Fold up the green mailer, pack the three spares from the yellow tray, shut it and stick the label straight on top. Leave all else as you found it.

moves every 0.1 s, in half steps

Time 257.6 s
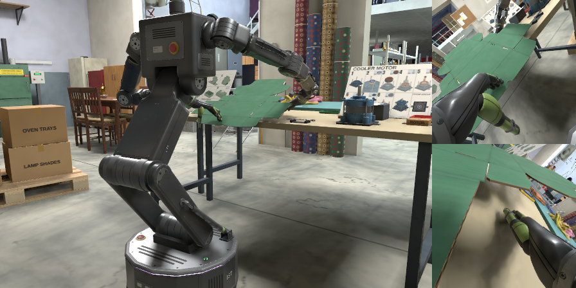C510 R597552701495598518450482585030t556604574i527643597m505654602r482645598l460623585e579482614 L491550673524597510410526465096t515512623i521394624m503393625r488394622l472396602e385514686

R456518548520498504500e478528522 L498494502
R459516545518498505500 L498486502
R476508526510500501500 L500478502
L500470502
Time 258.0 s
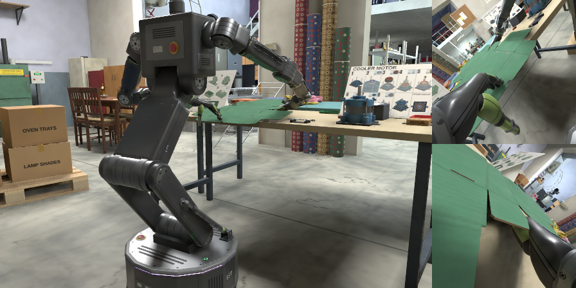C510 R589556710492595529450471582030t556604574i527643597m505654602r482645598l460623585e574487619 L491547674523597510410525465096t515512623i521394624m504394626r488394622l472396602e385514687

L504456500498498502500
L514450503498494502500m500500499e537508515
L543462517500482502500e573526506
L569480531498472504500
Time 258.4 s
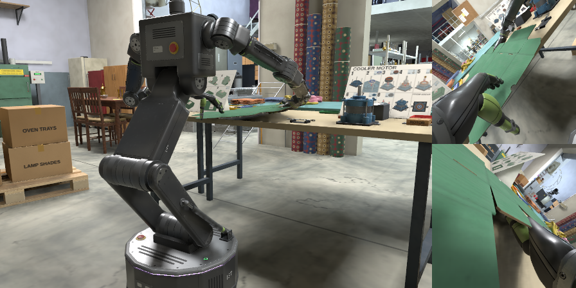C510 R589556710493595529450471582030t556604574i527643597m505654602r482645598l460623585e574487618 L496539676522597510412524458096t515512623i521394624m504394625r488394622l472396602e394516689

L575498532498470504500
L562512527498474502500
L535530515500486500500
L510546505
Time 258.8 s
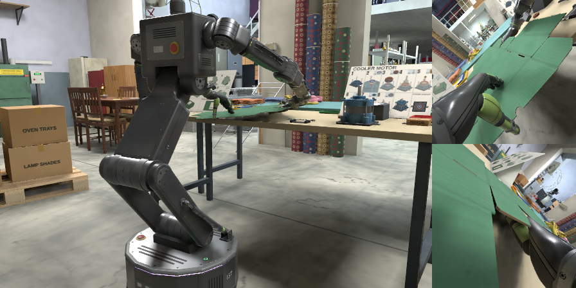C510 R589556710492595529450471582030t556604574i527643597m505654602r482645598l460623585e575487618 L509542682517598512420521443096t515512623i521394624m504394625r488394622l472396602e410522685

L496548500
L494540498e488502497
L496534498e496500500
Rm500499500 L496528502m502503503
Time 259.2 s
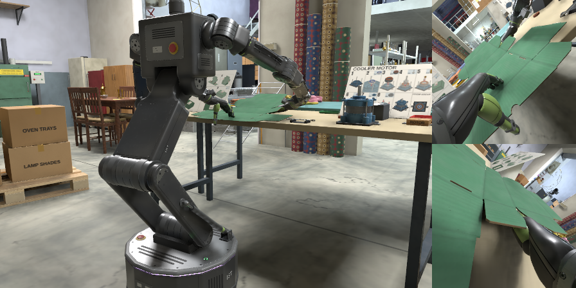C510 R589556709493595529450471582030t556604574i527643597m505654602r482645598l460623585e574487618 L509547681521597515421526444096t515512623i521394624m503391623r488394622l472396602e408523683

Li500501500m502504503
Rm500500499 Lm502505504
Ri500501499m500501500
Rt499500500m500501500 Lm502505504
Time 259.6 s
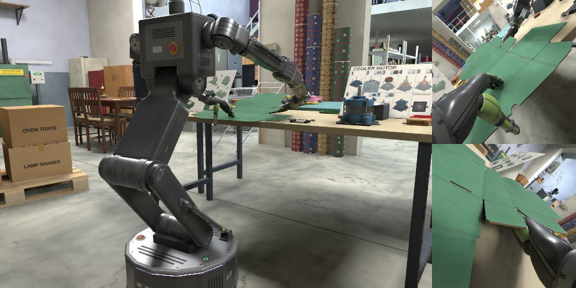C510 R589556710492595529450471582030t556604574i527643597m505653601r482645598l460623585e574487618 L509547682522596516422527444096t515512623i521394624m503391624r488394622l472396602e407523683

Lm502506504
hold
R500498502 Lm502507504
Rt499501500
Rt501500500
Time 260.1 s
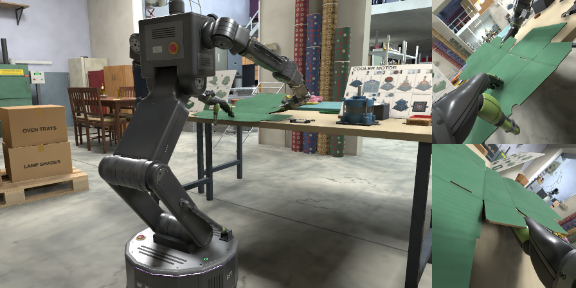C510 R589556710492595529450471582030t555604574i527643597m505654602r482645598l460623585e574487619 L509547682522596516422528444096t515512623i521394624m504392625r488394622l472396602e407523683

Lm502508503
Ri500501499
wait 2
Lm503509503
hold
Rt501500500
Lm502510503
hold
Rt502499500
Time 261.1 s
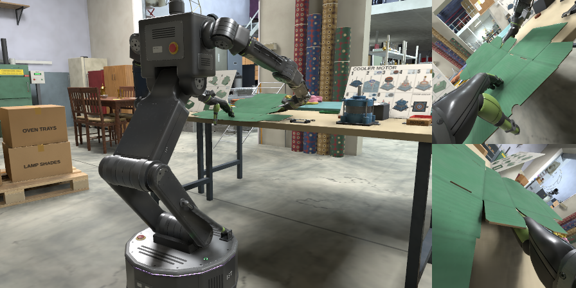C510 R589556710492595529450471582030t556604574i527644596m505654602r482645598l460623585e574487619 L509547682522596517422528444096t515512623i521394624m504392625r488394622l472396602e407523683

Rt501500500i501500500
Lm502510503
Rt499500500
Rt498501500 Lm502511502
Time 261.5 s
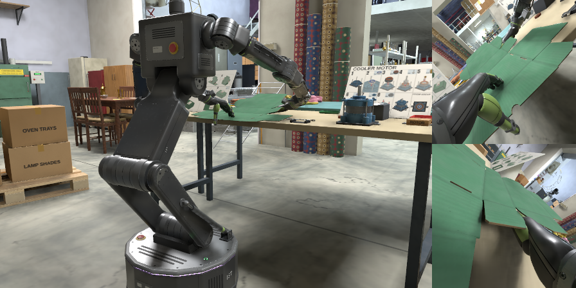C510 R589556710492595529450471582031t557603574i527643597m505654602r482645598l460623585e574487619 L509547682522596517422528444096t515512623i521394624m504392625r488394622l472396602e407523683

Rt496501500
Rt495502500m500500499 Lm502511503
Rt501499500i499500500
Rt502499500
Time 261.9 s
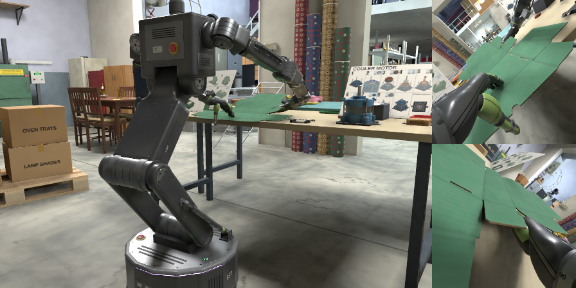C510 R589556710492595529450471582029t554604574i527643597m505653601r482645598l460623585e574487619 L509547682522596516422528444096t515512623i521394624m504393625r488394622l472396602e407523683

Rt503499500m500499501
Rt500499500m499500500 Lm502512503
Rt500499500i500500499 Lm502512504
Rm500500501
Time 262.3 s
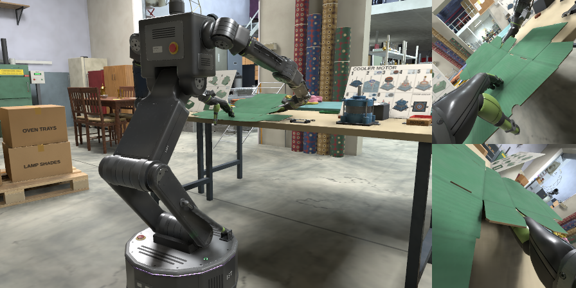C510 R589556710492595529450471582030t554603574i527643598m504653601r482645598l460623585e574487619 L509547682522596517422528444096t515512623i521394624m504393625r488394622l472396602e407523683

Rt501500500m500500501
Ri499500500
Rt501500500 Lm502512503
Rt499501500
Rt498501500m500500499
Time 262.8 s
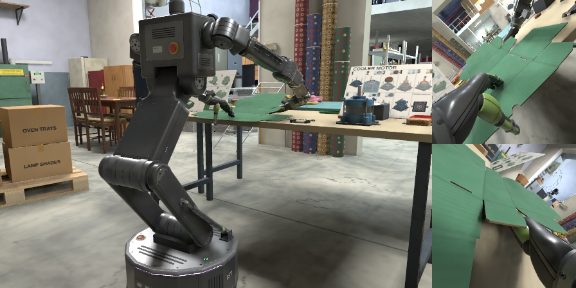C510 R589556710493595529450471582029t556604574i526642598m504653602r482645598l460623585e574487618 L509546682522596517422528444096t515512623i521394624m504393625r488394622l472396602e407523683

Rt500501500i501501499 Lm501513503
hold
Rt502500500
Rt498501500i501501499
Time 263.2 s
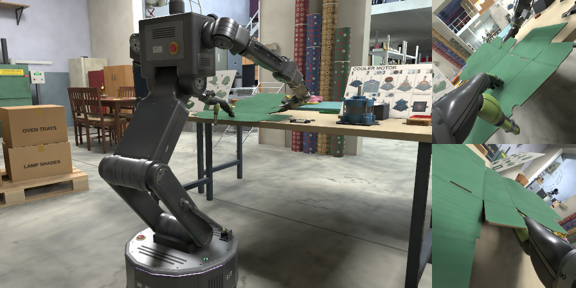C510 R589556710493595529450471582029t556604574i527642598m504653602r482645598l460623585e574487618 L510546682522596517422528444096t515512623i521394624m504393625r488394622l472396602e407523683

hold
Rt501499500i500502499
Rt502499500
Ri500501499
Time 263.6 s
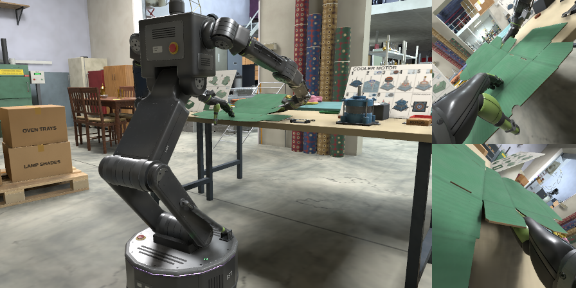C510 R589556710492595529450471582030t556604574i527644596m504653602r482645598l460623585e574487618 L510546682522596517422528444096t515512623i521394624m504393625r488394622l472396602e407523683

Lm502513503
Rm501500501
R494486500498496502500i499501499
R482464503496488506500
R472450498493484509500t499500501i500500499
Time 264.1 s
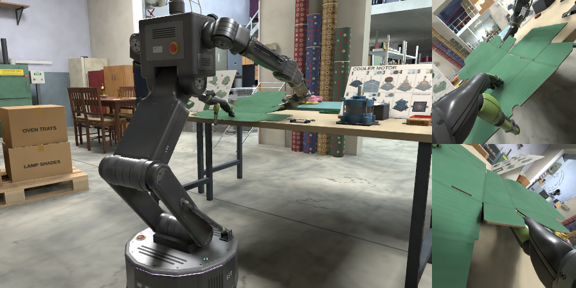C510 R588552710489595528448471580031t556604574i526644596m505653602r482645598l460623585e575486619 L510546682522596517422528444096t515512623i521394624m504393625r488394622l472396602e407523683

R466450481490484505500i500498501
R461458465490486501500t501500500i501500499
R454470453490486497500m500500499
R452484450490488495500t505500498i501501500e528470444
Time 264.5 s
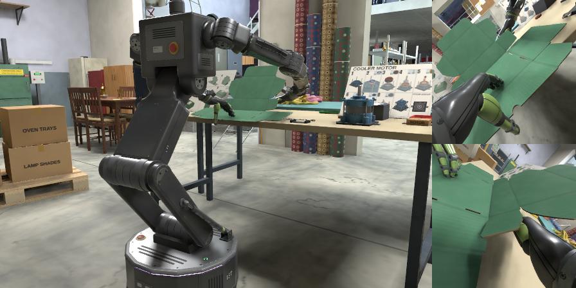C510 R581544703485597519441476577028t548605576i527644596m505653603r482645598l460623585e580480611 L510546682523596517422528444096t515512623i521394624m504393625r488394622l472396602e407523683

R452498446491492493500t509498497i500500501
R454512445491496493500t511498497
R460526447491498493500t512496498 L494524498
R469530458494498494500t512495499
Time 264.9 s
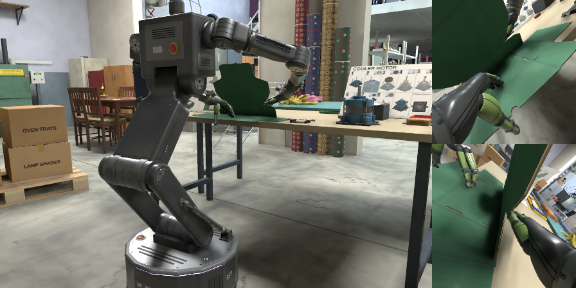C510 R573545692489599513438483577028t553606573i527644597m505653602r482645598l460623585e584476601 L509547682522596516422527444096t515512623i521394624m505395626r488394622l472396602e407523683

R482522475
Rt507496501 Lm500511502
Rt505497501
Rt503497502 Lm500510502
Rt504497502 Lm500510503
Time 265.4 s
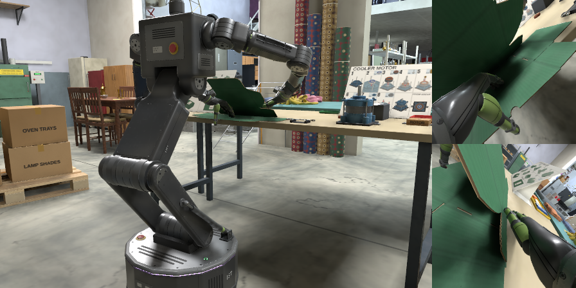C510 R571547689490599512438484577029t555605573i527644597m505653602r482645598l460623585e584476599 L510547682522596516422527444096t515512623i521394624m505395625r488394622l472396602e407523683

Rt503497502
Rt504497502 Lm499510503
Rt506496502 Lm499510503
Rt504496502
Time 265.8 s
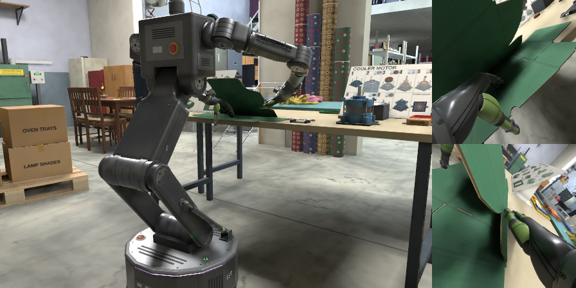C510 R571547689490599512438484577030t555604573i527644597m505653602r482645598l460623585e584476598 L509547681522596516422527444096t515512623i521394624m504394625r488394622l472396602e407523683

Rt505496502 Lm500509503
Rt504497503
hold
Lm500509502
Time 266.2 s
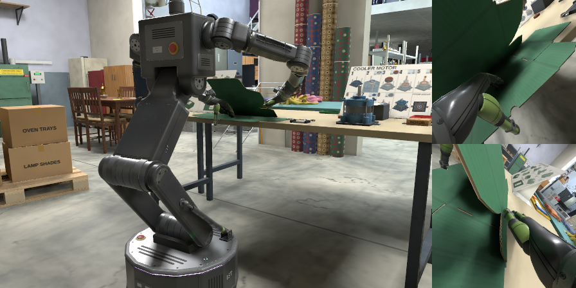C510 R570547689490599512438484577030t555604574i527644597m505653602r482645598l460623585e584476598 L509547681522596516422527444096t515512623i521394624m504394626r488394622l472396602e407523683

R504504506500498498500
R516492521502498500500
R527482534504498502500
R531482542506500504500t503498501
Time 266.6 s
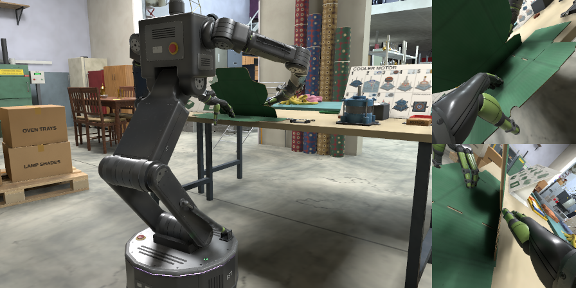C510 R574544694488598514438481576032t558602576i527644597m505653602r482645598l460623585e584477602 L509547681522596516422527444096t515512623i521394624m504394625r488394622l472396602e407523683

R532488546506502504500t503499500e489506543
R534498546506504504500t503499500e486508547
R537504541506506504500t501500499e482512548
R540510529504506502500t497502499e481512542
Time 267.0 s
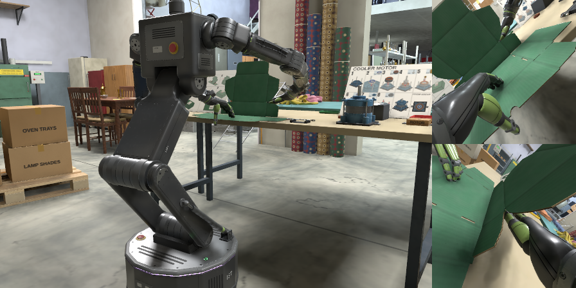C510 R582544704485597519441476577033t560601576i527644597m505653602r482645598l460623585e580479612 L510547682522596516422527444096t515512623i521394624m504394625r488394622l472396602e407523683

R551510512500506498500t495503499
R563506489494504494500 Lm500508503
R570500475489504491500
R572498470487504491500
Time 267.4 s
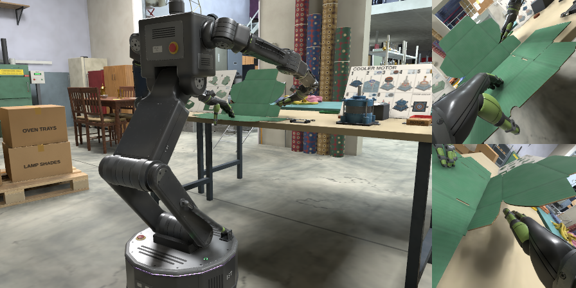C510 R596545700490598514443482580030t556604575i527644597m505653602r482645598l460623585e578479618 L509547681522596516422527444096t515512623i521394624m504394625r488394622l472396602e407522683

R564494467485508491500
R553484462485518491500
R545476454483526491500e535466437
R540472453481528491500e531458437 Lm499507502
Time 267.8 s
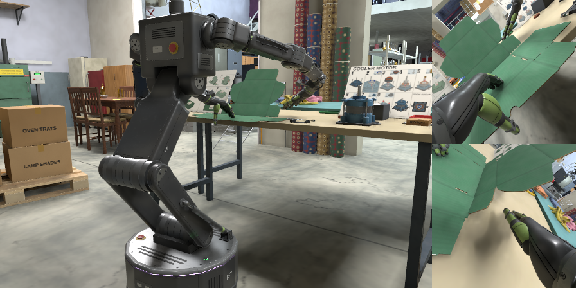C510 R608542691497600504454496589030t556604575i527644597m505653602r482645598l460623585e582474613 L509547681522596516422527444096t515512623i521394624m504394625r488394622l472396602e407523683

R538472453481528491500e526456448
R537472455483528491500
R529476464485524493500
R515488483
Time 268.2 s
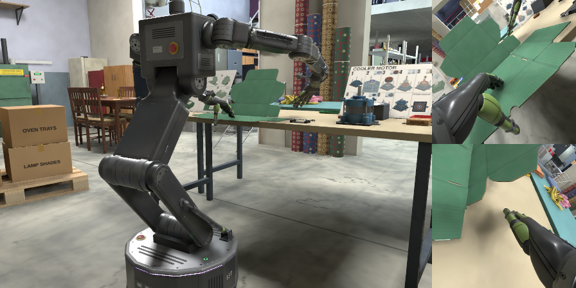C510 R615536681503600492472508596030t556604575i527644597m505653602r482645598l460623585e586466603 L509547681522596516422527444096t515512623i521394624m504394625r488394622l472396602e407523683

Lm500508503
hold
hold
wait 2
R500502504
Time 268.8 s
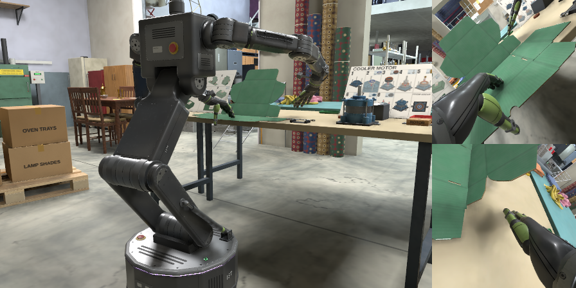C510 R615536682503600492472508595030t556604575i527644597m505653602r482645598l460623585e586465603 L509547681522596516422527444096t515512623i521394624m504394625r488394622l472396602e407523683

hold
R500500504
hold
R500500502
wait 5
Rr500502498
Rt504498501i500498502m500500501 Lm501507503
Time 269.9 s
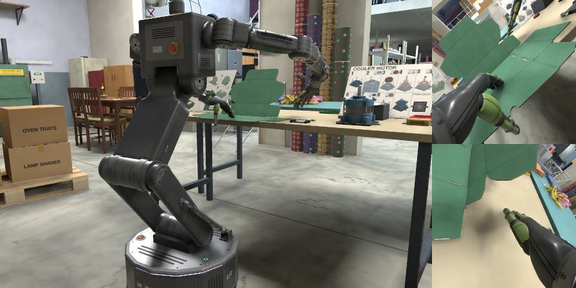C510 R616537682503600492471508595030t556604575i527644597m505653602r482645597l460623585e586466604 L509547681522596516422527444096t515512623i521394624m504394625r488394622l472396602e407523683

Rt520479513i498489512m499493508r500499501l500499501
Rt520450531i496481517m499479516r502488511l502496505
Rt495423544i495473520m499462520r503479518l505492509
Rt451411537i497475515m500464514r504469518l509487513
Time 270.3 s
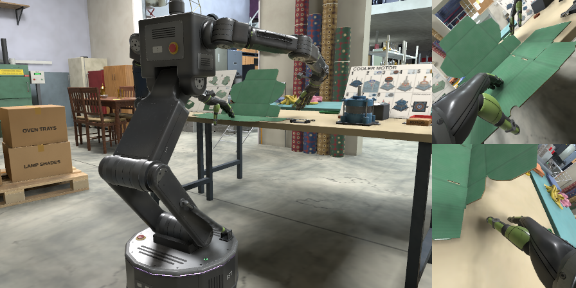C510 R616537682503600492471508595055t575556606i523622616m504630619r485631611l462619590e586466604 L509547681522596516422527444096t515512623i521394624m504394625r488394622l472396602e407523683

Rt446437519i498484508m500477507r503476510l509486512
Rt459463502m500490502l506491507 Lm500507503
Rt482484497l503495504
Rt492493497r500499500
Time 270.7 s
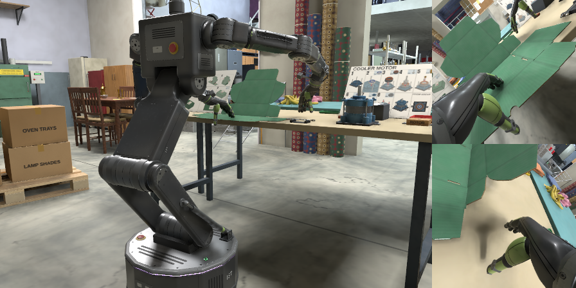C510 R616537682503600492471508595096t518491624i521606624m504607625r487607622l471605602e586466604 L509547681522596516422527444096t515512623i521394624m504394626r488394622l472396602e407523683

Rt497497499 Lm500507502
hold
hold
hold
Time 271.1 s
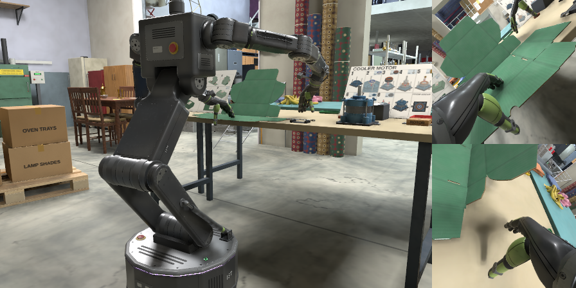C510 R616537682503600492471508595096t516488623i521606624m504607625r487607622l472604602e586466604 L509547681522596516422527444096t515512623i521394624m504394625r488394622l472396602e407523683

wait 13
Lm499507502
hold
hold
hold
hold
Lm500507503
hold
hold
hold
hold
hold
hold
hold
Lm501507502
hold
Lm501507503
hold
hold
hold
hold
hold
hold
Lm500507502
hold
hold
hold
hold
R463484487500498500500t499507501i500494501m500493500r500493500l500495503
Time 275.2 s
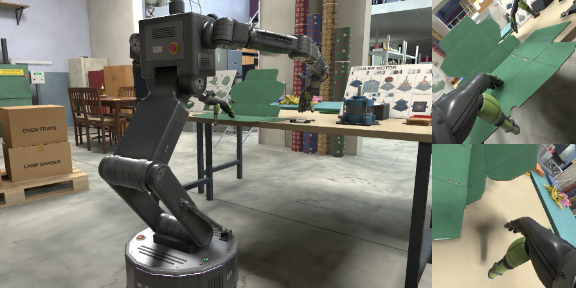C510 R616537682503600492471508595096t516488623i521606624m504607625r487607622l472604602e586466604 L509547681522596516422527444096t515512623i521394624m504393625r488394622l472396602e407523683

R426468472500496500500t499512501i500488501m500488500r500488500l500491505
R413462463500494500500t500513501i500486501m500488500r500488500
R413464463t500503500i500498500m500499500r500494500 Lm500507503
R413464465498494502500t500513501i500495501m500497500r500494500l501495502
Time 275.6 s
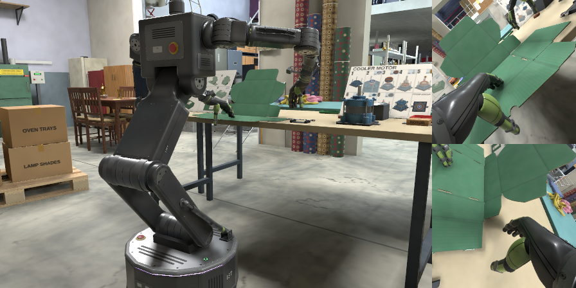C510 R599529674504600492468508595079t515500624i521593626m504595625r487594622l472596607e588460587 L509547681522596516422527444096t515512623i521394624m504393625r488394622l472396602e407523683

R413464469498494502500t500504500i500497500m500495500r500496500
R413466471498494502500i500497500m500495500l500497501e496480454
R414468479498492502500i500502499m500499500e498478470 Lm500508503
R416472504498488500500t501516499i500494500m500496500
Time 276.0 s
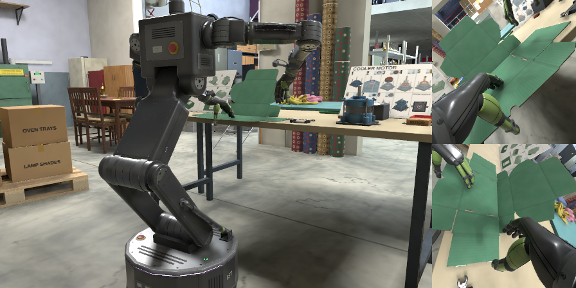C510 R580522667504600492464508593071t515505625i521591626m504591625r488590622l472591608e588455577 L509547681522596516422527444096t515512623i521394624m504393625r488394622l472396602e407523683

R418478532498484500500t500499500i500499500m500498500
R420482552498482500500t500496500m500499500
R420482560498480500500
R421482562498480500500
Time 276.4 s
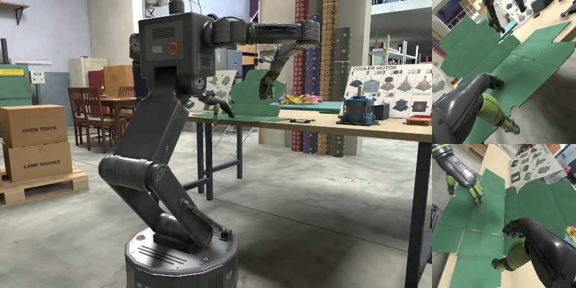C510 R562517676505600492452510587069t515505625i521589626m504589625r488590622l472591608e589454589 L509547681522596516422527444096t515512623i521394624m504393625r488394622l472396602e407523683

R420484560498480500500e496492583
R422486558500480500500e490492583
R430492554500482500500e488496575
R449516540500488500500e488508555
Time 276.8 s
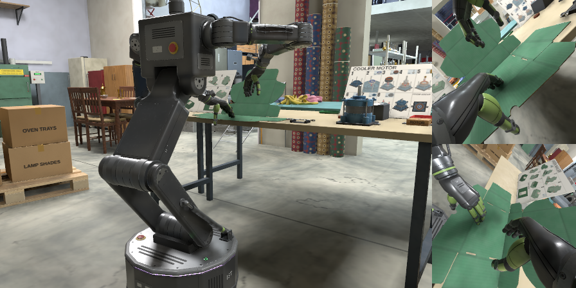C510 R545514689507599492440510579070t515505625i521589626m504589625r488590622l472591608e587453606 L509547681522596516422527444096t515512623i521394624m504393625r488394622l472396602e407523683

R472540524500494500500e491520535 Lm500509502
R489560511e493528519
R498570504e495532510
R502572502e495534508
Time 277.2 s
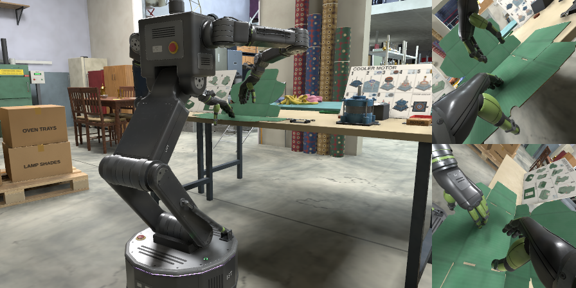C510 R541526692507599492437511577070t515505625i521589626m504589625r488590622l472591608e585458612 L509547681522596516422527444096t515512623i521394624m504394625r488394622l472396602e407522683

R502572500e494532506
R500566500e494528506
R500558502
R500550502 Lm499508503
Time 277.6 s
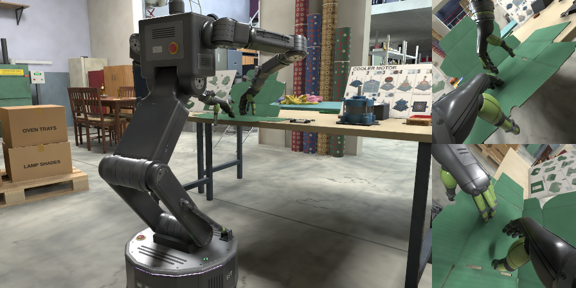C510 R541541692507599492437511577070t515505625i521589626m504589625r488590622l472591608e584465614 L509547681522596516422527444096t515512623i521394624m504394625r488394622l472396602e407523683

R502540502
R504536496
Ri500505500 Lm500510503
R506534496m500503501
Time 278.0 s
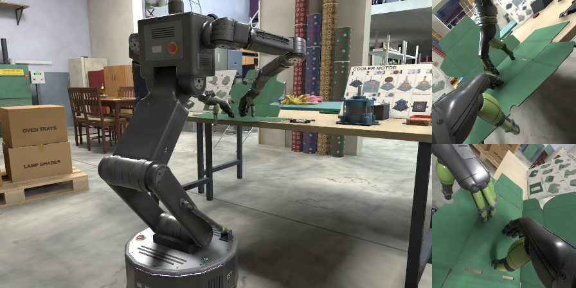C510 R540542693504600496437506577067t515505625i521585625m504587625r488590622l472591608e583467613 L509547681522596515421527444096t515512623i521394624m503392625r488394622l472396602e407523683

Ri500507500 Lm501511503
Rm500504501
Ri499509500
Rm500505501 Lm500511503
Ri499510500
Ri499511500m499506501 Lm500512502
Ri499512500
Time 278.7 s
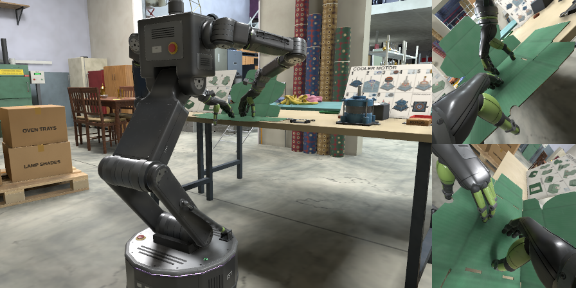C510 R541542692504600497437505577068t515505625i521586625m504588625r488590622l472591608e583467613 L509547681522596516422527444096t515512623i521394624m504393625r488394622l472396602e407523683

hold
Ri499512500m499506502 Lm501512503
Ri499513500
Ri499513499 L494518500t500489502i500508502m501513502r500506500l500504502
Ri499514499m500506501 L481492487493498509500t500483501i500517501m500514500r500512500l500509505
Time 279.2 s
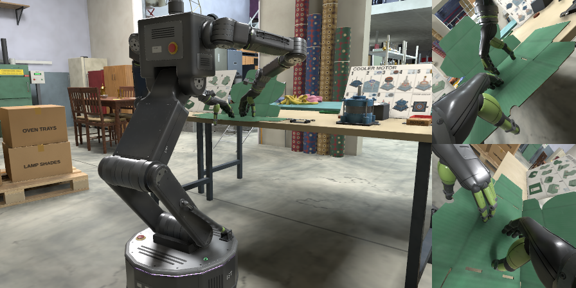C510 R541542692504600497437505577068t515505625i521586626m504589626r488590622l472591608e584467613 L509547681521596516421526444096t515510624i521396624m504392625r488395622l472397603e408523683

R504534498489500493500i498515498 L468468474496498506500m500514500r500511500
L466466479504494496500t500490500i500512500m500511500r500511500l500506503
R502534496i498515498 L469482490511490487500t500489500i500511500m500512500r500512500l501509503
Ri498516498m499506501 L470500496517486481500t500493500i500506500m500512500r500512500l501510502e454502471
